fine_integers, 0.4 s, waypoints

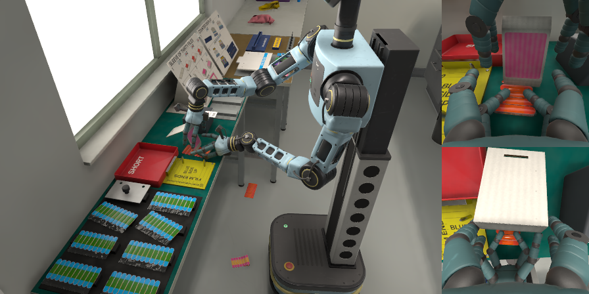R 566 -54 872, 13 -3 -99, -22 -98 0, 98, tips 19 -58 131, 19 57 131, -19 66 131, -19 -62 132. L 538 -28 829, 93 -20 -30, -21 -98 0, 112, tips 19 66 131, 19 -66 131, -19 -17 130, -19 21 129. Base. Camera 335 1083 1675, 9 -79 -60, -100 -8 -3
56568,-5408,87188,30984,-3407,2115,9840,1862,-5753,13112,1857,5707,13078,-1857,6613,13085,-1857,-6195,13182,53843,-2782,82898,24225,-2651,17811,11170,1857,6601,13115,1857,-6629,13143,-1857,-1657,13043,-1857,2137,12923,0,0,0

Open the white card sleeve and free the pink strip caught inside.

57782,-5279,89591,30831,-4286,2083,9852,1863,-5784,13126,1857,5750,13063,-1857,6574,13100,-1857,-6504,13132,53696,-2812,82261,24291,-2580,17650,11170,1857,6580,13152,1857,-6533,13158,-1857,-1196,12896,-1857,2327,12985,-6,-5,0
